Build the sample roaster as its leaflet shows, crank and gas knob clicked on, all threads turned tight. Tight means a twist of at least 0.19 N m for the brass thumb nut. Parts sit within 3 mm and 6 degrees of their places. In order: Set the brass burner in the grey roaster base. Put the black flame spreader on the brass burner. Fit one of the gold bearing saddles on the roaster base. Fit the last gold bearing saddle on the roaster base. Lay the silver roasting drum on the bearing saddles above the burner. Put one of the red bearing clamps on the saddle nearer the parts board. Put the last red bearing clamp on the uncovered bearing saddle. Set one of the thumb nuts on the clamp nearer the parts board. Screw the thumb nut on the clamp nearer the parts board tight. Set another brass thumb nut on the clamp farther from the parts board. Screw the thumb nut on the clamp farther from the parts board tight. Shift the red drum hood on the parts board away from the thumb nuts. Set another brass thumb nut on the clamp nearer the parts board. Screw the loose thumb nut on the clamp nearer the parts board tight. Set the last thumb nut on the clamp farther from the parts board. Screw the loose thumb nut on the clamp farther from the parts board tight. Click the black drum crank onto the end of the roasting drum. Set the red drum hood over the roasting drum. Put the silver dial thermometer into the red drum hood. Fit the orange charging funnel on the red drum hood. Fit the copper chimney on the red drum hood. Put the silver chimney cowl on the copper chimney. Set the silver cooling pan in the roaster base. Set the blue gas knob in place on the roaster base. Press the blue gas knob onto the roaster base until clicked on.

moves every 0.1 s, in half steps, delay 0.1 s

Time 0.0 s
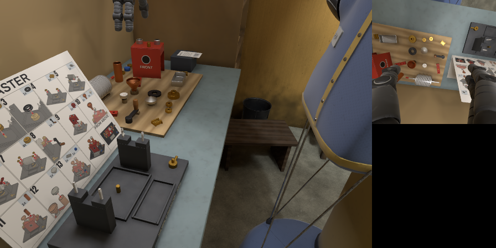C533 R463538449500600499483499402152t500408677i515590678m485590678e544428523

R502498498
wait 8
R502496498t500501500i500499500m500499500
R504486497t500509500i500491500m500491500
R506482499500502500500t500512500i500488500m500488500
R511498508500506500500t500511499i500489499m500489499
R519522519500512500500t500508499i500490499m500490499
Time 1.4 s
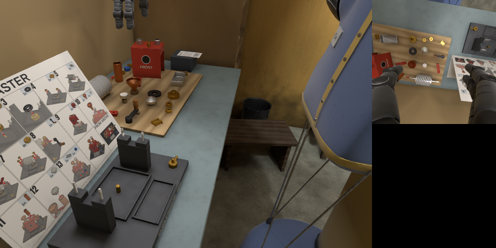C533 R464536449500600499482499402142t500417677i515581679m485581679e545427523

R522536523500514500500t500506500i500489500m500489500
R519538521500512500500t500506500i500488500m500488500
R519538517500510500500t500506500i500488500m500488500e500522524
R518538515500510500500t500507500i500488500m500488500
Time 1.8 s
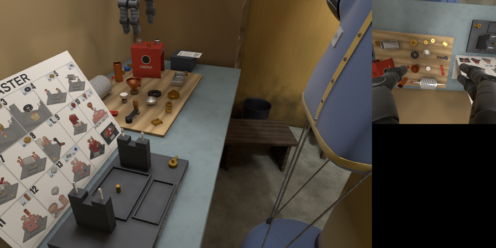C533 R468544454500600499473499404115t500428677i515565678m485565678e546432530

R518538515500510500500t500508500i500488500m500488500
R519538517500510500500t500509500i500488500m500488500
R519540517500510500500t500509500i500488496m500488496
R517540518500510502500t500509500i500488491m500488491
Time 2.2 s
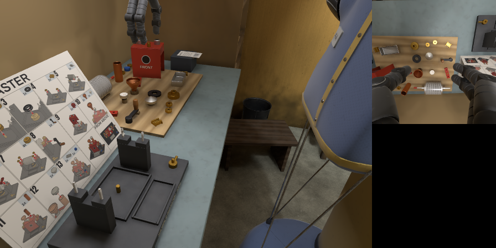C533 R471552458500600499466498406094t500436677i515552678m485552678e546436535

R516538516500510500500t500510500i500487484m500487484e499522522
R518540515500512500500t500510500i500495493m500495493
R518540515500512500500t500511494i500497493m500497493
R519538517500510500500t500512488
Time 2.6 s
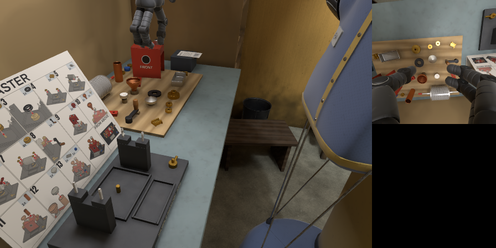C533 R474561462499600498458498409066t500448677i515537665m485537665e546441540

R517538518500510500500t500512485
R516540516502510500500t500513493i500494497m500494497e499524520
R518540515502510500500t500499501i500500499m500500499e501522518
R518538515500510500500t500499498i500501500m500501500e504526524
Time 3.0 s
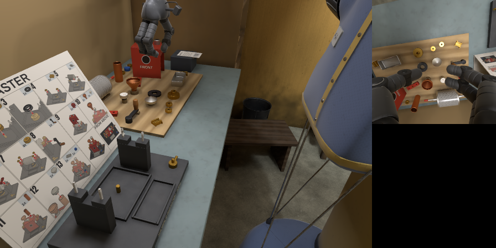C533 R478572467499600499451499413044t500466663i515533660m485533660e546448545

R517538518500510500500t500498496
R517538518500510502500
R516540516500510502500
R518540515500510500500e499548533
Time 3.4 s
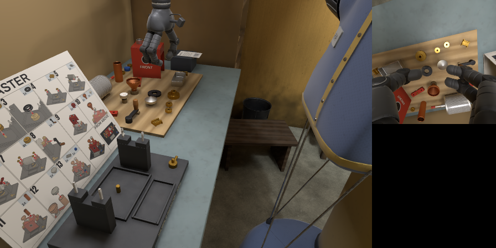C533 R481579471499600499445498417049t500463660i515535661m485535661e546452549

R518540515500510500500e498562539
R517540518500510500500e501554534
R517540518500510500500
R516538516500510500500
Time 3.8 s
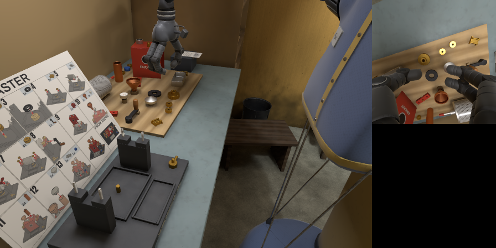C533 R484589475499600499438498421049t500463660i515535661m485535661e546462556

R516538514500510500500
R516540514500508500500
R516540516500508502500
R515540516500510502500e504526514
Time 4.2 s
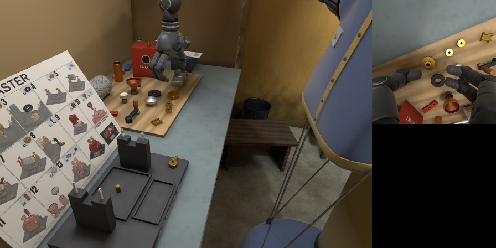C533 R488599479499600498432498426049t500463660i515535661m485535661e547471561

R514536512500508500500e502526512
R511530506500506500500e501542518
R507526503e501548520
R504520501e498542512
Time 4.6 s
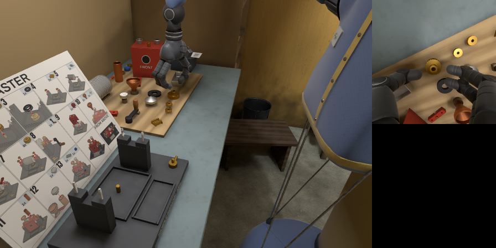C533 R490607482499600498429498430049t500463660i515535661m485535661e547475563

R502514500e497528507
R502510498e499516504
Re501510504
hold
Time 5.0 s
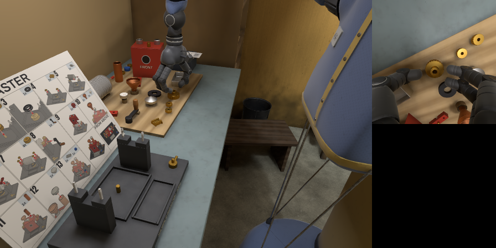C533 R490611482499600498428498430049t500463660i515535661m485535661e547481565

hold
hold
hold
R501494496
hold
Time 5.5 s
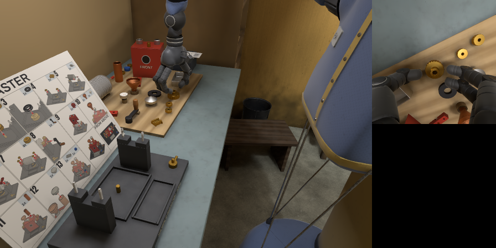C533 R490611482499600498428498430049t500463660i515535661m485535661e547481565

hold
hold
R502508498
R500518500
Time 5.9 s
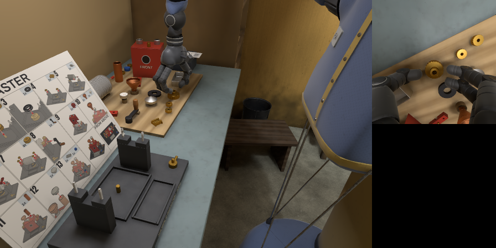C533 R490611482498600498428498430049t500463660i515535661m485535661e547481565

R500522500
R500520500
R502516498
R502512498
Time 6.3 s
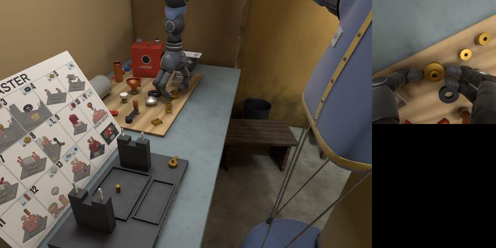C533 R490616482499600498428498430049t500463660i515535661m485535661e545484565

R502508498
R502504498
R502502498
hold
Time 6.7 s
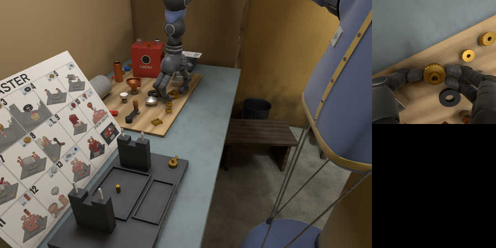C533 R490618482499600498428498430049t500463660i515535661m485535661e545485565

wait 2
Rt500505498i500495499m500495499
hold
Rt500504499
Rt500506500i500495500m500495500
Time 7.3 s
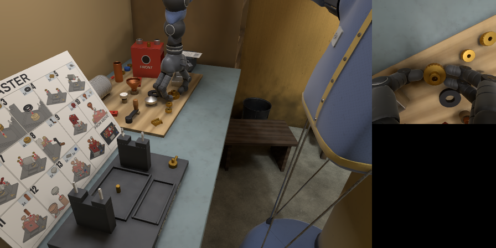C533 R490618482499600498428498430042t500467659i515532660m485532660e544486565

Rt500501500i500495500m500501500
Rt500501500i500499500m500499500
Rt500503499i500499499m500497499
Rt500505498i500498498m500495498
R502496498m500496498
Ri500497499
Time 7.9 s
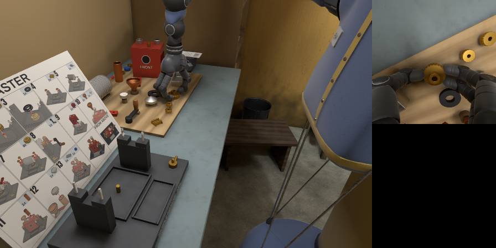C533 R490618482499600498428498430038t500469659i515529660m485530660e544486565

R502494498
R502490498m500496499
R502484498t500505498
R501478496i500497499
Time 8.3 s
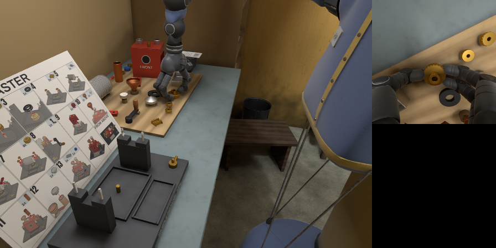C533 R490617482499600498428498430038t500469658i515529660m485530660e545485565

R498472486500496500500e499480492
R495468468500492500500i500496499m500495498e485478480
R491466451502488500500t500506498m500494498e472480472
R489466439502484500500e462480461
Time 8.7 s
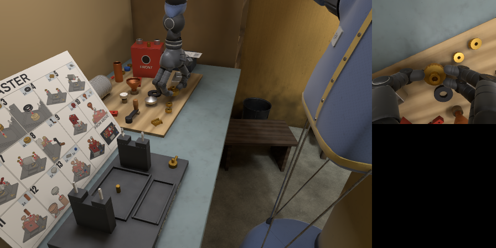C533 R489612478499600498431498427038t500470658i515529660m485530660e544481563

R485462425500478500500e457474452
R483460412500474500500e451470444
R482460404500474500500e446472433
R481462402500474500500e447476431
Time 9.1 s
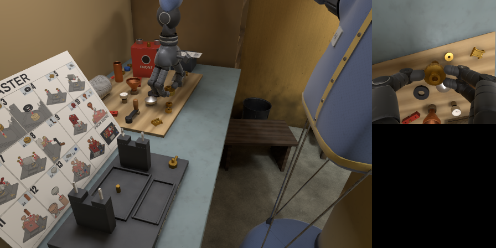C533 R485603458499600499446498416037t500470658i515529660m485530660e530473547

R481462402498472500500e451476430
R482464404498472500500e455474428
R482462404500472500500
R481464402500472500500
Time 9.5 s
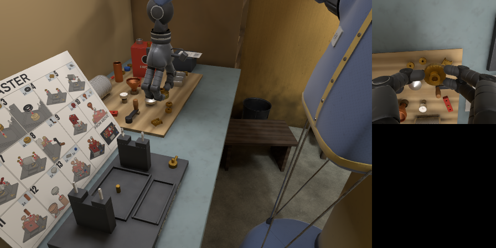C533 R481596437499600499466499406037t500470658i515529660m485530660e520467530

R479462402498472500500e463480425
R482464404498472500500e468474422
R481462402500474500500
R481462402500474500500
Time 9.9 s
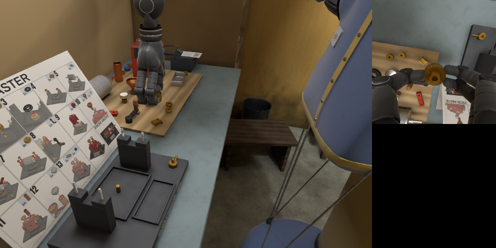C533 R477589419500600498483498401037t500470658i515529660m485530660e514462516

R481464402500472500500
R482464404498472500500e480478418
R482464404498472500500
R481460402498472500500
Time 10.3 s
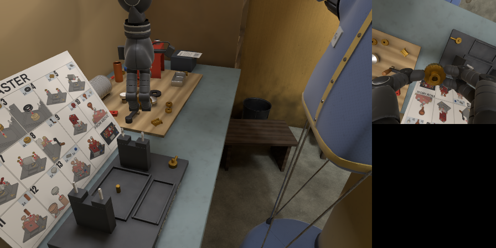C533 R472581395501600498507498400037t500470658i515529660m485530660e507456492

R481464400500474500500
R481466402500474502500e491482408
R481474400498472502500e492484406
R481484400498472500500e492494404
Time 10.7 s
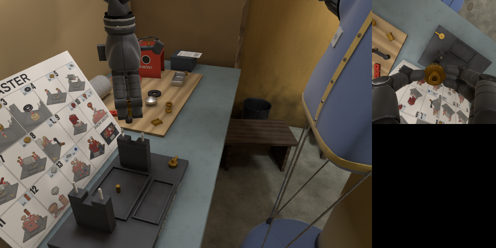C533 R469575377501600499525498403037t500470658i515529660m485530660e505453477

R482512406500474500500e486512407
R486544417500476502500e478534416
R489572439498482502500e473550437
R493590467498490502500e472560462
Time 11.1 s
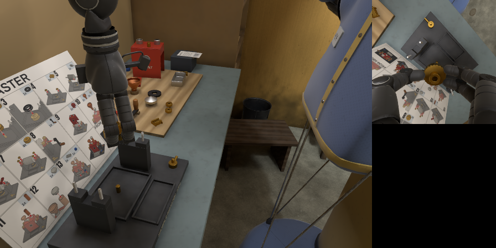C533 R465580357501600499543499410037t500470658i515529660m485530660e502454456

R500594486e473562480
R501584496e475558492
R502566500498500500500e479548497
R504552501
